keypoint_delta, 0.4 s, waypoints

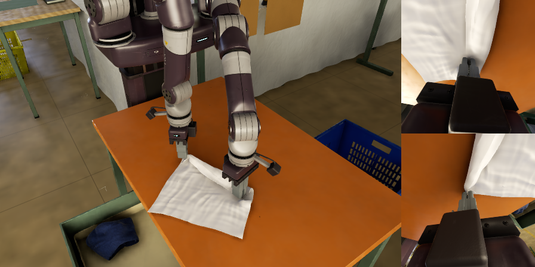R -74 643 721, 0 100 0, -13 0 -99, 2. L 88 667 585, 0 100 0, 69 0 72, 6. Base. Camera 1481, -2 62 79, 100 3 0

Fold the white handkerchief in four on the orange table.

R500494499501501505500501496 L500497502497500497504500503 B500500500
